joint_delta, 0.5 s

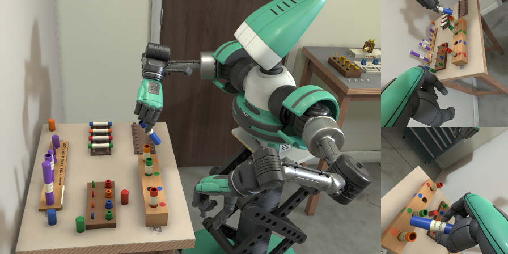R joints 91 30 -57 104 78 -82 -7, 501 8 183, 25 -7 -97, 31 95 0, 8, tips 15 31 124, 15 62 125, 7 45 63, -10 43 56, -22 41 51. L joints 95 68 -57 69 112 -97 -72, 526 422 186, 18 3 -98, -23 97 -1, 14, tips 15 -26 125, 15 -67 126, 6 -43 74, -10 -40 66, -22 -39 59. Torso joints 221. Base. Camera 956 1001 843, -45 -73 -51, -88 47 9

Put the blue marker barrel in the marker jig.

R561371392490267535551492t501511497i502489496m500500501r500500500l500500500 L500500500500500500500499t499500500i500500500m500500501r500500500l500500500 B500500500
